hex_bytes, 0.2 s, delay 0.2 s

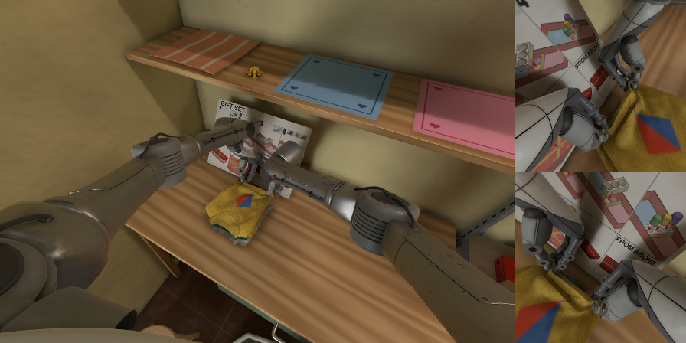R 51 738 535, -32 88 -35, 33 45 83, 0, tips 17 42 134, 26 58 136, 6 59 134, -11 56 131. L -53 739 599, -22 88 -42, -82 -40 -40, 0, tips 17 -43 133, 25 -58 136, 7 -60 136, -11 -58 132. Base. Head 16 49. Camera 806, 0 75 66, 100 0 0

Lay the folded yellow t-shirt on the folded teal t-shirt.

7FF8167F570D7DD7E7BC88008008008037FC8038017F180680082B8077F67ED7F58D677C80BBCF8008008008008148058008008008007E47FE800800800800800
